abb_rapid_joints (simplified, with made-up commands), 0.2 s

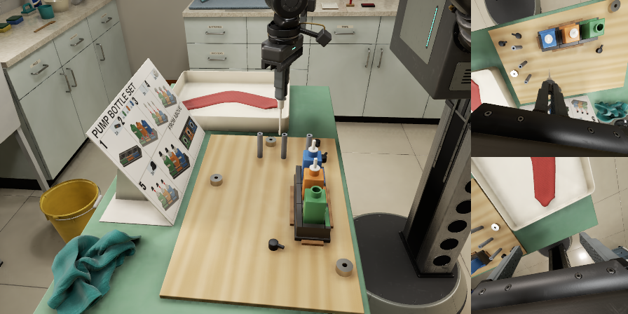R joints 138 26 -126 128 -55 26 -156, 420 -200 274, 0 0 -100, -31 -95 0, 110. L joints 128 28 -120 107 -70 29 135, 508 227 283, 0 0 -100, 51 86 0, 7. Torso joints 744. Camera 577 1007 668, 4 -81 -59, -100 -3 -4
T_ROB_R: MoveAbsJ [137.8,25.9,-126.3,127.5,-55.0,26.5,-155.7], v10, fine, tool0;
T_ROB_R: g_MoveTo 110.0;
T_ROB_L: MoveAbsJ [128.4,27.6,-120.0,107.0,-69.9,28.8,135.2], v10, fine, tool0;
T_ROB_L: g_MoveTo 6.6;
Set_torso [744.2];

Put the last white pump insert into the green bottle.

T_ROB_R: MoveAbsJ [137.8,25.9,-126.2,127.6,-55.0,26.4,-155.5], v10, fine, tool0;
T_ROB_L: MoveAbsJ [131.7,36.9,-123.5,113.2,-71.5,27.3,130.6], v300, fine, tool0;
T_ROB_L: g_MoveTo 0.3;
